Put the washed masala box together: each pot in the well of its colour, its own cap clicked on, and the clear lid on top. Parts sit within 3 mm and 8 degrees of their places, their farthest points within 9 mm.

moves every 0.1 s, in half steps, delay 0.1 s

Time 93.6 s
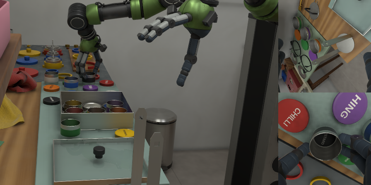C517 R460600621500600500440500420044t500469645i512530647m488531646e532518605 L517543447445572457557569544126t500575645i512426647m488426647e603517513

R502434476500482500500
R500430459500468500500
R500442438500458500500
R498460426500452500500
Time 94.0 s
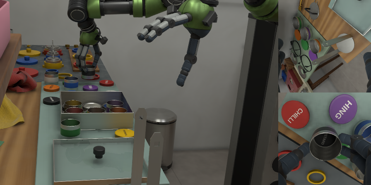C517 R459590617499600500449500414044t500470645i512530647m488531646e536519603 L517543447445572457557569544126t500575645i512426647m488426647e603517513

R499478419501450498500
R498488417498450499500
R497494418498450499500
R497496418498450499500
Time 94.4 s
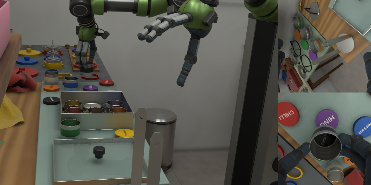C517 R459586605500600500471500404044t500470645i512530647m488531646e538519601 L517543447445572457557569544126t500575645i512426647m488426647e603517513

R498496421500450500500
R498496421500450500500
R499496424500450500500
R497496423499450502500
